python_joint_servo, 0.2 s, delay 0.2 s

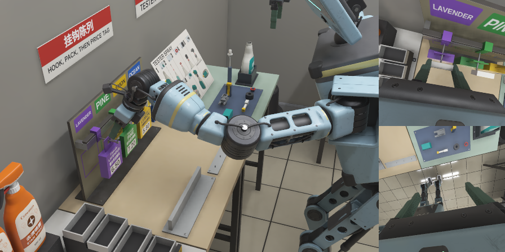R joints 3 134 56 111 -42 96 -127, 357 -243 445, 0 0 -100, 0 -100 0, 110. L joints 107 42 -58 58 65 -81 11, 717 421 278, 51 0 -86, 0 -100 0, 49. Torso joints 436. Base. Camera 127 1355 997, 29 -78 -55, -94 -34 -2
right.servo_j([0.048, 2.343, 0.978, 1.931, -0.735, 1.678, -2.217])
right.gripper.move(0.110)
left.servo_j([1.873, 0.727, -1.016, 1.020, 1.130, -1.409, 0.194])
left.gripper.move(0.049)
torso.move(0.436)
base.move(0.000, 0.000, 0.000)

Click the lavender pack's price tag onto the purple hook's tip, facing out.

left.servo_j([1.846, 0.730, -1.015, 1.026, 1.125, -1.386, 0.197])
left.gripper.move(0.039)
